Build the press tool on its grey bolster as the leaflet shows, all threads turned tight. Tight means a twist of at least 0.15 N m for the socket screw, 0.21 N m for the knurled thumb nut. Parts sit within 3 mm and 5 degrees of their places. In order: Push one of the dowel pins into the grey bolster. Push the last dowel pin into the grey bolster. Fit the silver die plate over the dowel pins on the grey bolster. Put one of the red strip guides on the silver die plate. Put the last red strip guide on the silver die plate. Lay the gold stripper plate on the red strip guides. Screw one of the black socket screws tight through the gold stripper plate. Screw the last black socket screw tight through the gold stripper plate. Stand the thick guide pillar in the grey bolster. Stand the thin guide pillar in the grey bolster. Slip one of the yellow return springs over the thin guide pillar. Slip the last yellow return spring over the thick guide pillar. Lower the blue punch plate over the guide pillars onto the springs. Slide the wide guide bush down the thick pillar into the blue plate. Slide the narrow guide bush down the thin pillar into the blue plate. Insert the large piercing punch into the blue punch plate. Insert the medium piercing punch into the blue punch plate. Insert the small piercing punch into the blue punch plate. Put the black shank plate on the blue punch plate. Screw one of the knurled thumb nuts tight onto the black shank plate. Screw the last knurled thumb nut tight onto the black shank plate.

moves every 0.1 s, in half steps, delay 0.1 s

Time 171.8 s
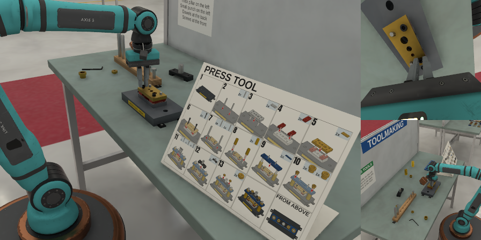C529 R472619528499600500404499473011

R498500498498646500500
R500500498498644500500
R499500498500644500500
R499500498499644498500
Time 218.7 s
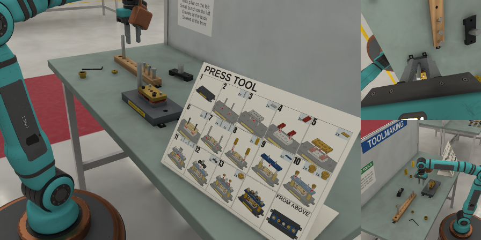C529 R458590572500600499582500557032

R446500667
R446502667
R445506668
R445508668502502501500
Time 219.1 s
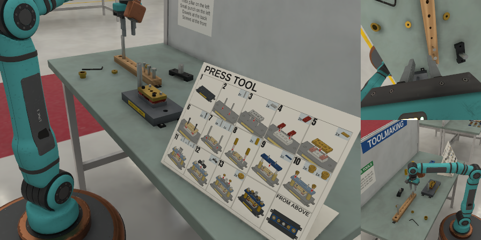C529 R449590599501600499582500557032

R447512665
R451516653
R456522637
R464530611
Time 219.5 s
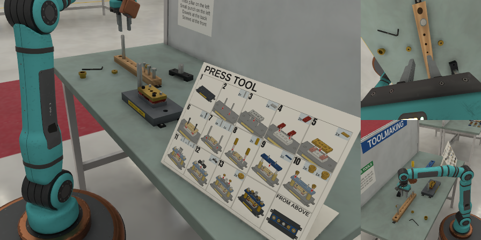C529 R441592625500600499583500556032

R474538581
R484550549
R492562526
R496574509
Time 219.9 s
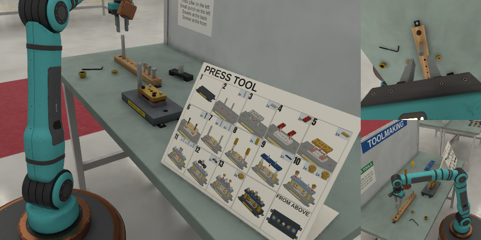C529 R436598641500600499583500556032

R499580502
R501582498
R501578498
R499568497
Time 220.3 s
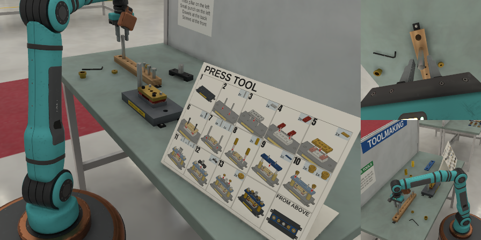C529 R436611642500600499583500556032

R499554497
R499534497
hold
hold
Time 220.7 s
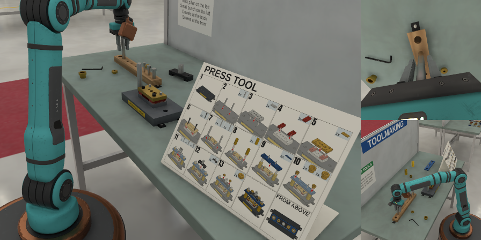C529 R436621642500600500583500556032

hold
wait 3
R501498496
R502496494
hold
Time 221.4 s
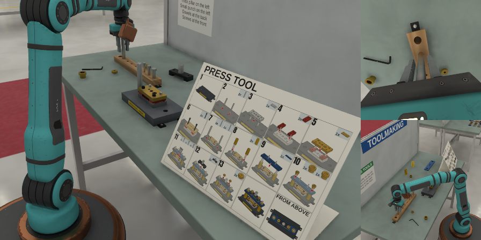C529 R436622642500600500583500556032

R502496497
hold
hold
R499498497501500498476
hold
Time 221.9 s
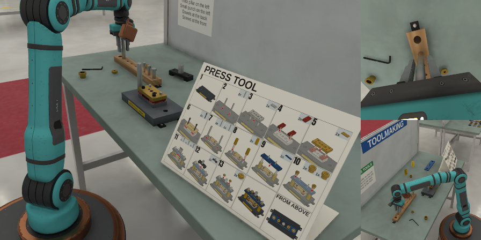C529 R436621642500600500583500556032

hold
hold
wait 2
R501488498
R501478498
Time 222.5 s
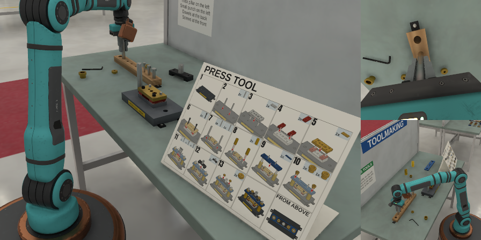C529 R436622642501600500583499556017

R501464498
R499456497
R501448496
R502446494
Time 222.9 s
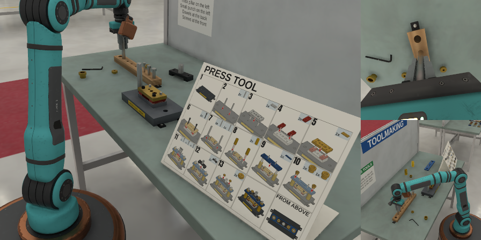C529 R436618642501600500583499556017

R508450481
R514454466
R527458436
R539462410
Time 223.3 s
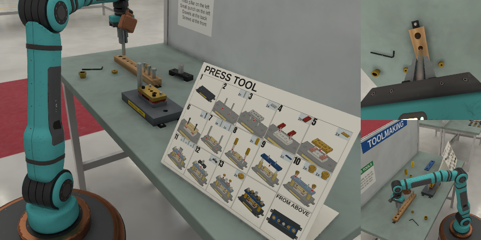C529 R437610640501600500583499556017

R554466382
R565468363
R574470349
R577472345
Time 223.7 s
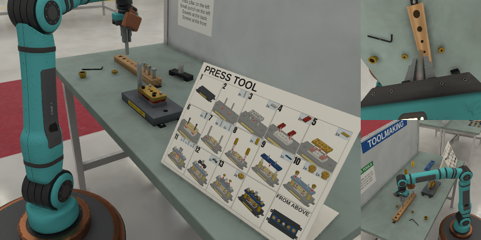C529 R444605624500600500583499556017

R580474341
R580474341
R580474341
R580476341
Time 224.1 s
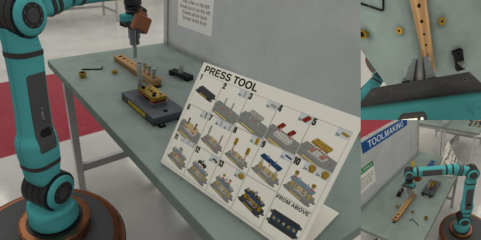C529 R457601600500600501582499557017

R580478341
R578478340
R576480341
R572480339
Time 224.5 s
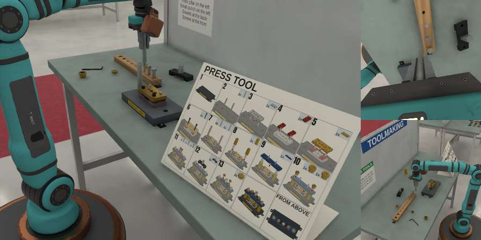C529 R470598575500600501582499557017

R571482337
R566486337
R562490333
R555496332
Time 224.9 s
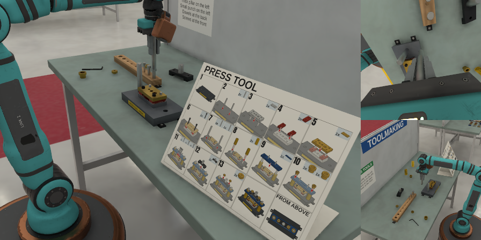C529 R481596549500600501582499557017

R549504330
R543514333
R534528346
R524544366
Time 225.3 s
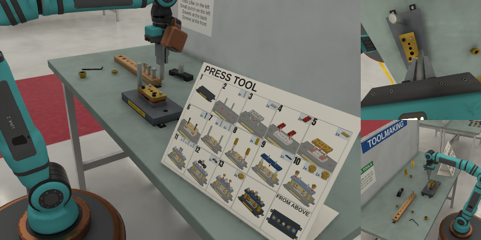C529 R490596523500600501583499556017

R516558397
R509568424
R505568455
R501560477
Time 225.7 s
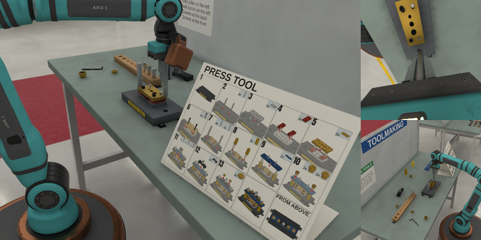C529 R493605504500600501583499556017

R500540490
hold
R499506497500500500500
hold
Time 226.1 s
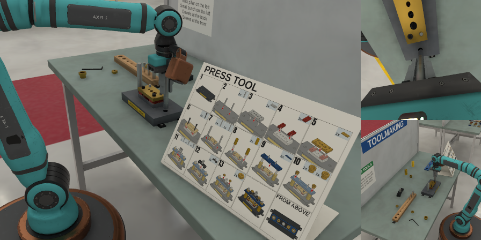C529 R494613502501600500583500556017

hold
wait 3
R497496501
R496496502
hold
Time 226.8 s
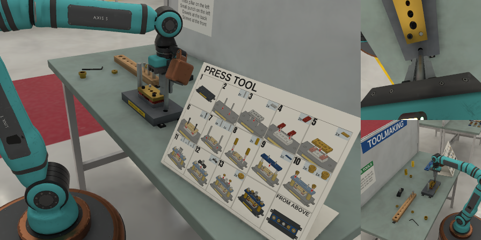C529 R494614502500600500583500556017

hold
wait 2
R497498498
R497500498
R496504499
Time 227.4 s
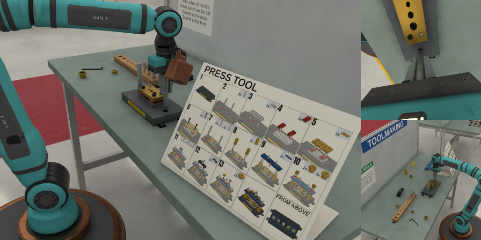C529 R493614502500600500583500556017

R497506501
R498508499
R498510499
R498510499
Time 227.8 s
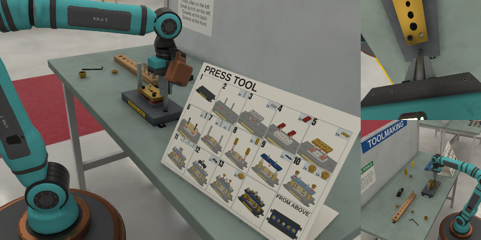C529 R493615502500600500583500556017

R498512499
R498512499
R498512499
R498512499
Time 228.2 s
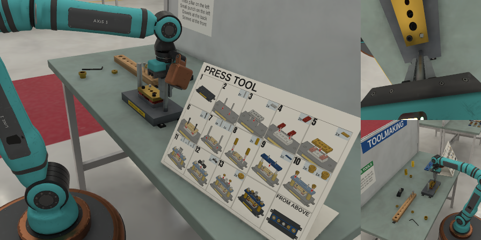C529 R493618502500600500583500556017

R498512499
R498512499
R498512499
R498510499
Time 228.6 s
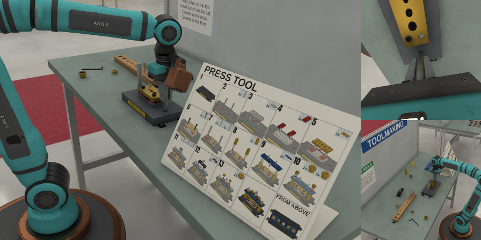C529 R493620502500600500583500556017

R498510499
hold
hold
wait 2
R498502499500500500512
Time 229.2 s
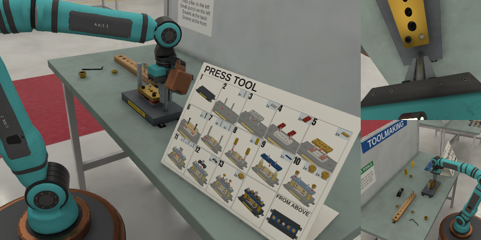C529 R493622502500600500583500556017

hold
hold
hold
hold
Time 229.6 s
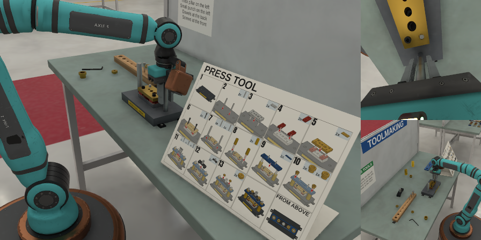C529 R493622502500600500583500556029

hold
hold
R498480499
R498462499
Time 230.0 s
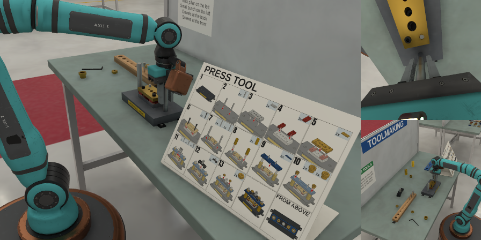C529 R493622502500600500583500556029

R498440499
R497426498
R498416499
R498410499
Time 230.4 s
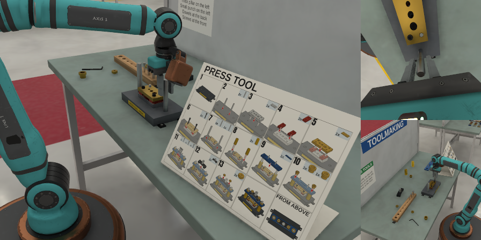C529 R493613502500600500583500556029

R498414499
R500422500
R510440507
R528456516502500501529
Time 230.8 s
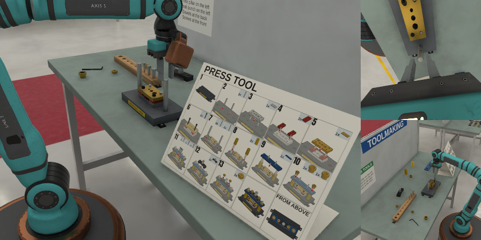C529 R493600502501600500583500556029

R554476532
R579492544
R606506561
R627516573500500500500
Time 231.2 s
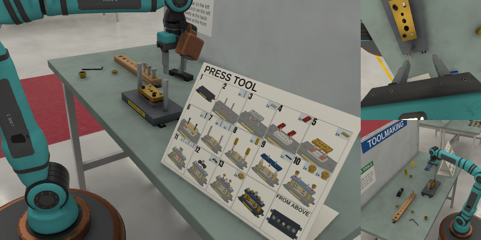C529 R502596507500600500583500556058

R641524580
R646528583
R648532585
R650534586
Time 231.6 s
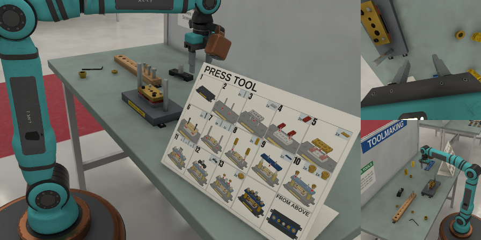C529 R525600520500600500583500556058

R650536586
R649536587
R647536586
R642536583
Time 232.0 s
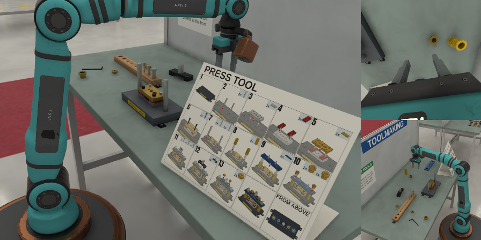C529 R549606534499600500583501556058

R627538573
R607538563
R579536547
R553532532
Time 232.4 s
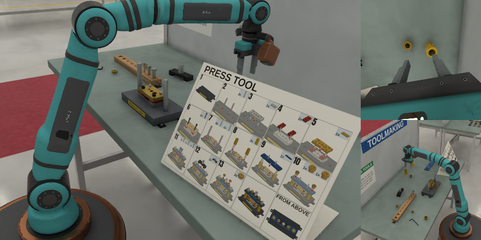C529 R570612545499600500583501557058

R529528518
R512522508
R503516502
hold
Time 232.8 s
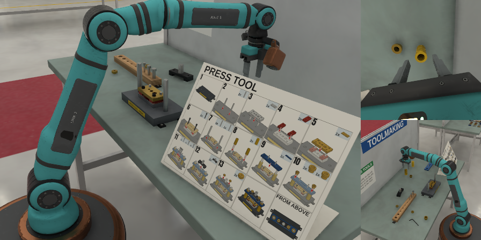C529 R575617549500600500583500556058

hold
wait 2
R496504499
R496514499
R496530499
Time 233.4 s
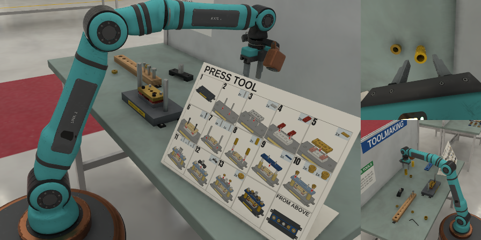C529 R575618549500600500583500556058

R497542501
R498542499
R498534499
hold
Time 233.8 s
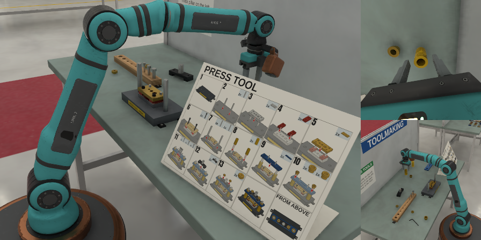C529 R575624549500600500583500556058

R496508499
hold
hold
hold
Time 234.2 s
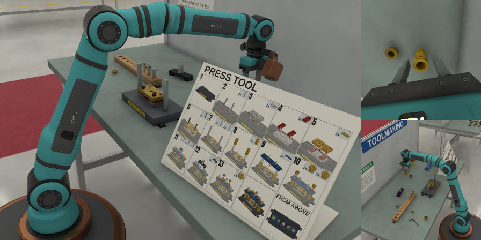C529 R575627549500600500583500556058

R498496499500500500465
hold
hold
hold
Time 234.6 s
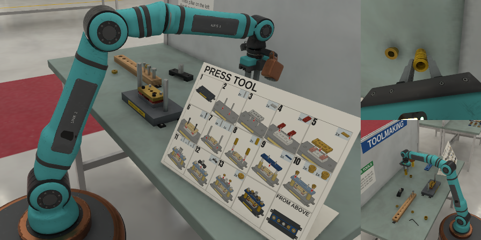C529 R575627549500600500583500556033

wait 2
R497488501
R497478501
R496464499
R489454495
R474444485
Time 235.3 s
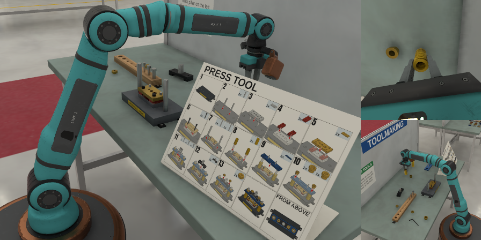C529 R575625549500600500583500556033

R455438474
R426432459
R402430445
R378428431
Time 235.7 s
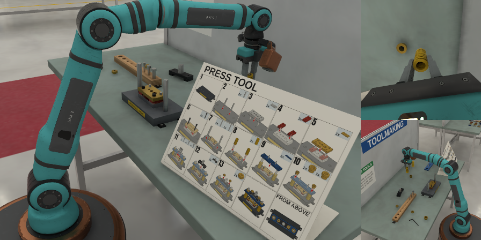C529 R570616545500600500583500556033

R360426421
R349426416
R346428414
R346430414
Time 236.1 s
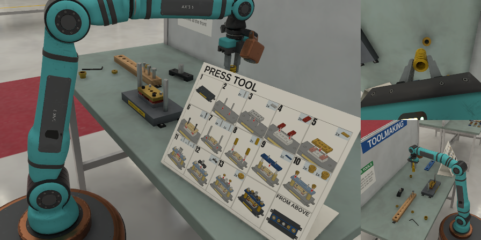C529 R549605534500600501583500556033

R346432414
R344434413
R344438413
R350446414
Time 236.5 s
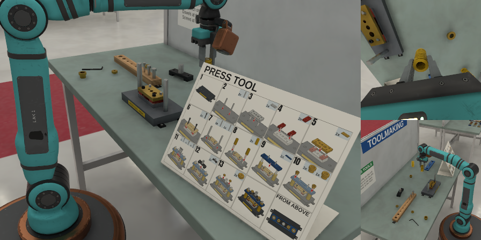C529 R525595520500600501583499556033

R358456420
R379468432
R402480445
R431492462
